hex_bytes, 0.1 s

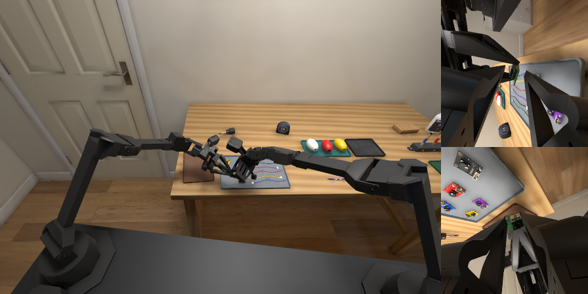R 44 619 545, -56 78 27, -43 0 -90, 21. L 30 622 555, 85 37 -38, -28 92 26, 29. Camera 714, 0 66 75, 100 0 0

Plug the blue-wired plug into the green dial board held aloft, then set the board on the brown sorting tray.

800800800800800800B917FD8028047FE7FD7F48ED
